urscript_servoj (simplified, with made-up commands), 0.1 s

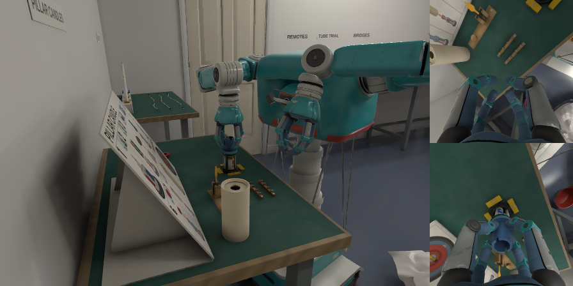R joints 91 11 -61 68 81 -99 -14, 475 51 83, 0 1 -100, 6 100 1, 18, tips 0 -15 121, 16 0 122, 0 17 122, -16 0 122. L joints 84 76 -68 128 -100 80 -39, 448 257 128, 37 -2 -93, -35 -93 -12, 23, tips 0 19 123, 19 0 123, 0 -18 123, -19 0 123. Torso joints 344. Camera 941 646 366, -54 -77 -34, -82 58 -3
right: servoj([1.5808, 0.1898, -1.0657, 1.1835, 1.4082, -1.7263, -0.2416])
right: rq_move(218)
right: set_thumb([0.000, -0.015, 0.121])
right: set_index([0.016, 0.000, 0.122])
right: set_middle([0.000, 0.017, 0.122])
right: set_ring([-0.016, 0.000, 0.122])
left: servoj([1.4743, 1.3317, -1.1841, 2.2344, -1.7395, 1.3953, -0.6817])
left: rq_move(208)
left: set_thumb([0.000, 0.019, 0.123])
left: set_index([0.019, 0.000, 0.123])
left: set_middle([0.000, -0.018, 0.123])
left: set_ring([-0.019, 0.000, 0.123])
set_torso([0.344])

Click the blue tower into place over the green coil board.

right: servoj([1.5761, 0.1899, -1.0681, 1.1854, 1.4054, -1.7233, -0.2415])
right: rq_move(247)
right: set_thumb([0.000, 0.021, 0.088])
right: set_index([-0.029, 0.001, 0.069])
right: set_middle([0.000, -0.029, 0.066])
right: set_ring([0.029, 0.001, 0.069])
left: set_thumb([0.000, 0.018, 0.122])
